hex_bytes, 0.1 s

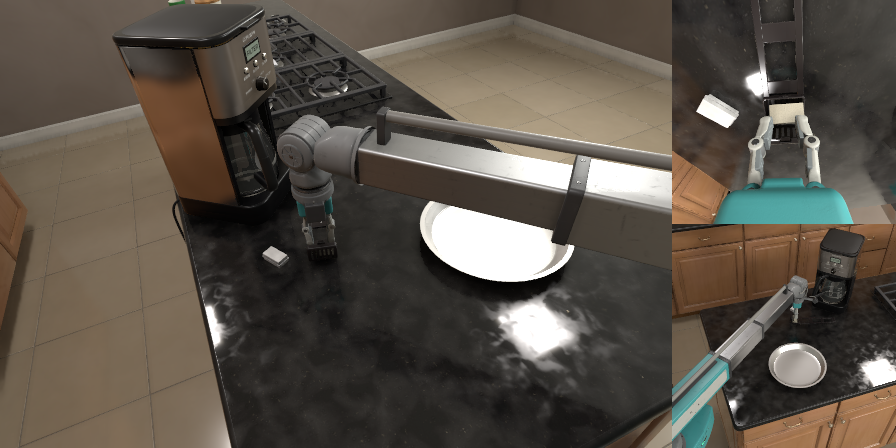R -74 523 569, 0 100 1, 100 0 9, 25. Camera 568, -6 66 75, 100 9 0

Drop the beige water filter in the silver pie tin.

7EE8068018008007F23ED
